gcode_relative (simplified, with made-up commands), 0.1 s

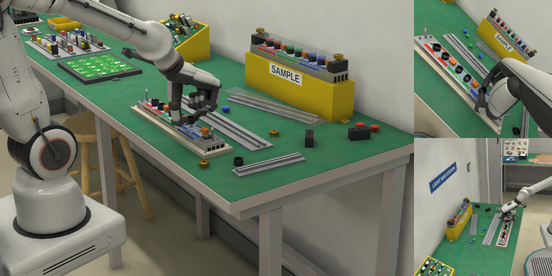R 492 -6 41, 2 0 -100, 100 3 2, 7, tips 25 45 155, 26 84 156, 9 64 89, -15 61 79, -31 59 72. Base. Camera -604 -1176 688, 64 66 -39, 71 -71 -3

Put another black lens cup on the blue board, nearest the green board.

G91 G1 X0.5 Y0.1 Z-2.2 A0.0 B0.0 C0.0 S0.0
